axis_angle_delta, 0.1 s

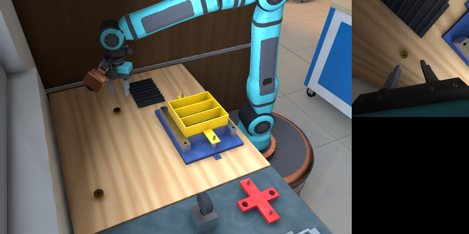R 582 -324 111, 5 4 -100, -53 85 0, 52. Camera 1054 467 765, -53 -54 -66, -71 70 0

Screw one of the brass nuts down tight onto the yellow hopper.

position: 1.2 -2.0 -4.2; rotation: -0.26 0.28 0.93 7.2
